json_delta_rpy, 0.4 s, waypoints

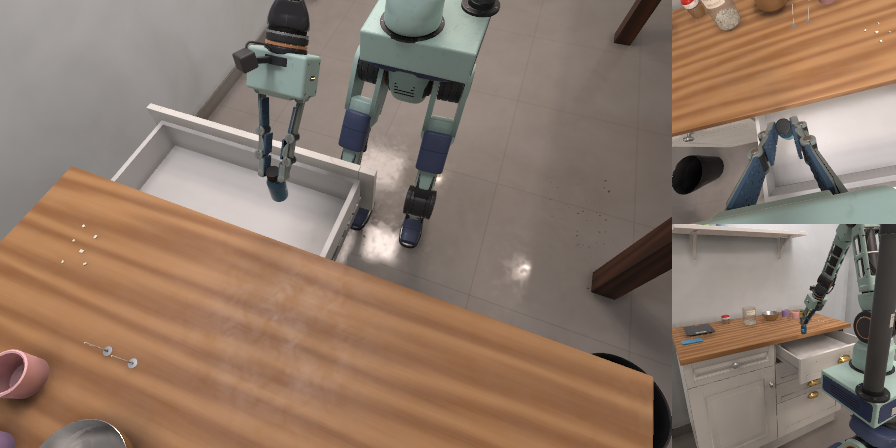R 547 -91 1007, 57 2 -82, 2 -100 -1, 24. Camera 876 181 1514, -45 -22 -87, -38 92 -4

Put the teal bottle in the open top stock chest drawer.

{"arm": {"position": {"x": -9.9, "y": -21.4, "z": -111.9}, "rotation": {"roll": -0.1, "pitch": -0.2, "yaw": -2.1}, "grip": 0.00}}
